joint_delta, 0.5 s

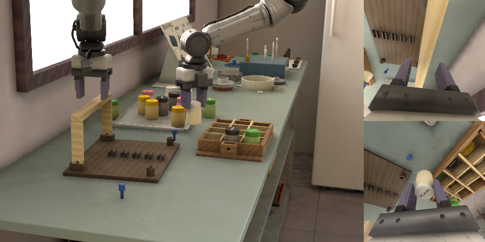R joints -36 -7 -42 91 -30 -69 73, 40 50 125, 0 0 -100, -48 -88 0, 39. L joints -13 54 -45 114 26 -65 -18, 198 310 179, 0 0 -100, 93 36 0, 55. Torso joints 673. Base. Camera -807 1523 539, 50 -83 -27, -85 -52 2

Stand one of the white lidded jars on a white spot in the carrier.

R468516428449448534611490 L500500500500500501500500 B500500500
